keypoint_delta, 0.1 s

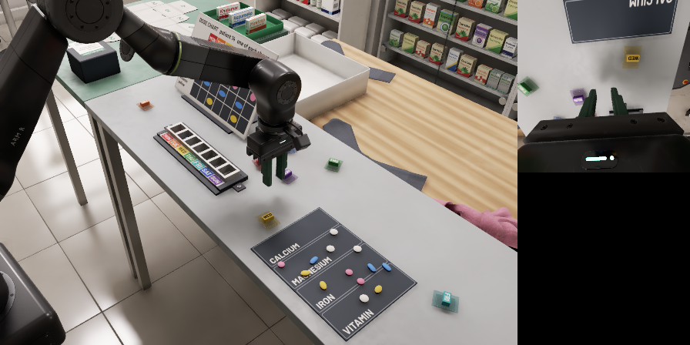R 29 671 795, 0 100 0, -78 0 -62, 26. Base. Camera 729, 0 64 77, 100 1 0

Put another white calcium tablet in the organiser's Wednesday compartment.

R538500463500500499500500499
